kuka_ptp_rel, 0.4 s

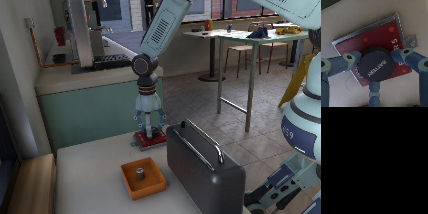R joints 21 45 93 7 33 -167, 474 -198 43, 1 0 -100, -77 64 0, 49, tips 0 -30 146, 30 17 146, -29 16 146. Torso joints 216. Base. Camera 526 574 458, -11 -92 -39, -99 15 -6

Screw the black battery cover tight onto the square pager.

PTP_REL {A1 0.05, A2 0.31, A3 -0.03, A4 -0.08, A5 -0.14, A6 29.32}
GRIP(34.1)
